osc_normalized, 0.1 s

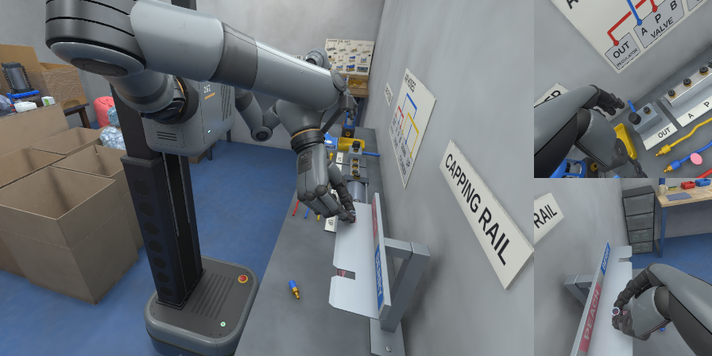R 510 -291 1052, 69 0 -72, -22 -95 -21, 0, tips 16 34 123, 24 57 125, 6 45 64, -14 42 56. L 454 377 1030, 1 1 -100, -100 0 -1, 96, tips 17 13 122, 29 -106 123, 6 -107 125, -18 -107 121. Base. Camera 470 -715 1358, -22 83 -51, 96 28 3

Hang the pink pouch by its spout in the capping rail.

[0.000, -0.002, 0.003, 0.000, 0.000, 0.000, 1.00, -0.006, -0.035, 0.009, 0.003, 0.032, 0.010, 0.000, 0.000, 0.000, 0.000, 0.000, 0.000, 0.000, 0.000, 0.000, 0.000, 0.000, 0.000, -1.00, 0.000, 0.000, 0.000, 0.000, 0.000, 0.000, 0.000, 0.000, 0.000, 0.000, 0.000, 0.000, 0.000, 0.000, 0.000]
